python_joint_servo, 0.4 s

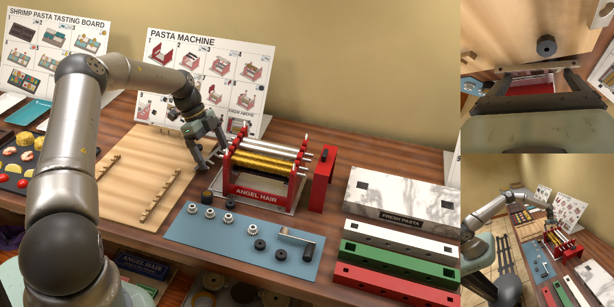R joints -33 72 -45 66 17 64 -80, 662 20 27, -11 -48 -87, 99 -16 -4, 110. Torso joints 590. Base. Camera -286 -372 777, 76 28 -59, 35 -94 2
arm.servo_j([-0.580, 1.250, -0.784, 1.151, 0.294, 1.124, -1.401])
arm.gripper.move(0.110)
torso.move(0.590)
base.move(0.000, 0.000, 0.000)

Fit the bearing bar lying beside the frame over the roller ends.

arm.servo_j([-0.581, 1.250, -0.784, 1.149, 0.293, 1.124, -1.400])
arm.gripper.move(0.088)
